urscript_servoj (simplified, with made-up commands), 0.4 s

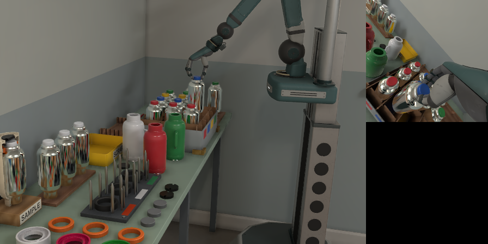R joints -2 2 140 0 0, 473 27 301, 1 0 -100, 100 3 1, 27, tips 15 25 124, 24 66 125, 6 68 125. Torso joints 718. Base. Camera 360 2149 689, 8 -96 -27, -100 -9 4
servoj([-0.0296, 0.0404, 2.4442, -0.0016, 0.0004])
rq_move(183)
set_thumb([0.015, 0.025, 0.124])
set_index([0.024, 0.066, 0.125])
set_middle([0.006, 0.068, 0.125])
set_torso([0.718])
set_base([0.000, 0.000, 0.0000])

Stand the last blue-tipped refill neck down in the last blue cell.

servoj([-0.0287, 0.1675, 2.4679, -0.1542, -0.0003])
rq_move(222)
set_thumb([0.017, 0.040, 0.120])
set_index([0.023, 0.058, 0.123])
set_middle([0.007, 0.061, 0.123])
set_base([0.000, 0.000, -0.0005])
